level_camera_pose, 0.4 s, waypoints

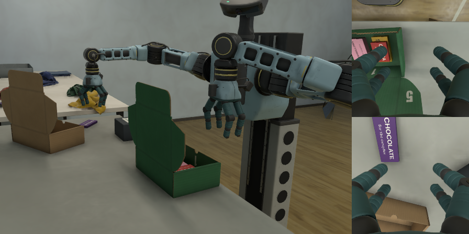R -378 306 1475, 0 100 0, 97 0 -22, 65, tips 19 -41 131, 19 41 131, -19 41 131, -19 -41 131. L 134 238 846, 0 100 0, 47 0 -88, 67, tips 19 41 131, 19 -42 131, -19 -41 131, -19 41 131. Base. Camera 1210, 1 24 97, 100 -2 0
R405576619500600500597500478065t500500500i500500500m500500500r500500500 L534559462500600500547500412067t500500500i500500500m500500500r500500500 B500500500

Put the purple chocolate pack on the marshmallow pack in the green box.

L534560461500600500547500412066 B502422501
